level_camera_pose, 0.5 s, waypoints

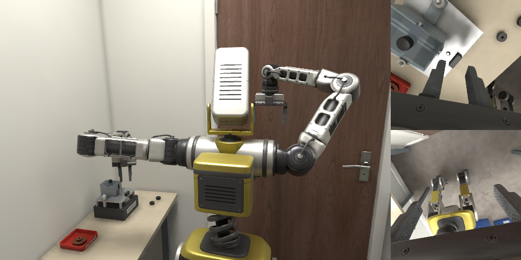R 302 242 1152, 0 100 0, 96 0 -29, 110. L -352 531 1269, -1 100 0, 98 1 20, 31. Base. Camera 707, -1 23 97, 100 2 0
R576560538500600500596500471110 L412633567499600500598501520031 B500500500

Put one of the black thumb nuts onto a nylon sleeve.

L439665584500600501573500568039
